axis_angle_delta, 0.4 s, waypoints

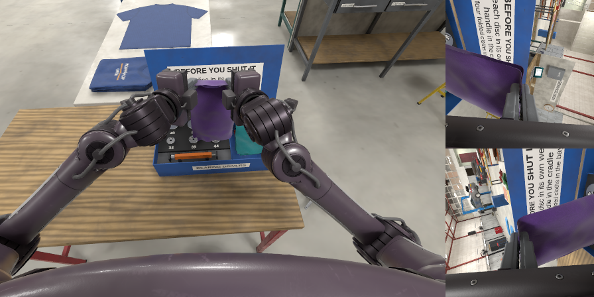R 548 -21 410, 90 28 -33, -34 0 -94, 2. L 548 75 410, 90 -27 -33, 34 0 94, 2. Base. Head 0 56. Camera 126 -2 748, 56 0 -83, 0 -100 0

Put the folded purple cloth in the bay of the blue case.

right position: 0.0 0.0 0.0; rotation: -0.76 0.58 -0.28 0.1; gripper: 0.0
left position: 0.0 0.0 0.0; rotation: -0.64 0.75 -0.14 0.1; gripper: 0.0
base: 0.8 -7.7 -0.4
